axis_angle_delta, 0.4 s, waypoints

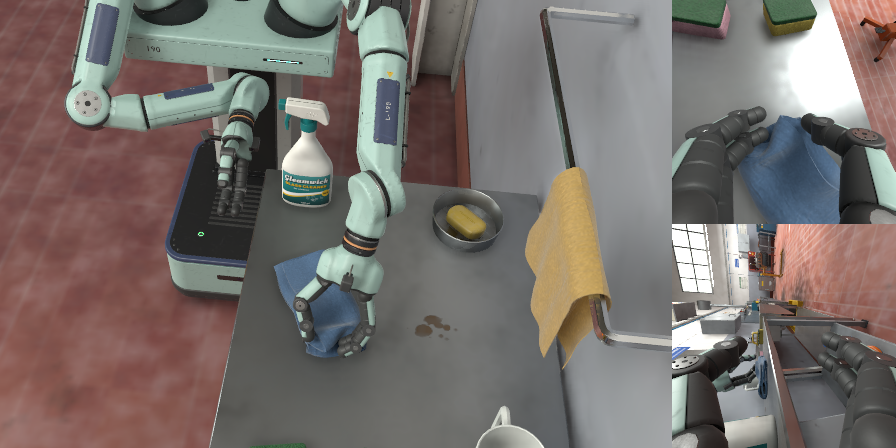R 536 56 875, 98 -1 -21, -21 0 -98, 96, tips 0 -60 177, 15 59 178, -15 59 178. L 902 309 934, 50 -21 -84, -13 -98 17, 44, tips 0 34 177, 15 -32 178, -15 -33 178. Camera 1562 323 2033, -64 -2 -77, -8 100 5

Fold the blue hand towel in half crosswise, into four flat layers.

right position: 0.1 0.0 -0.1; rotation: -0.63 -0.03 0.78 0.3; gripper: 9.7; thumb: 0.0 0.0 0.0; index: 0.0 0.0 0.0; middle: 0.0 0.0 0.0
left position: 0.0 0.0 0.0; rotation: -0.72 0.64 -0.25 0.1; gripper: 3.6; thumb: 0.0 -0.5 0.0; index: 0.0 0.5 0.0; middle: 0.0 0.5 0.0
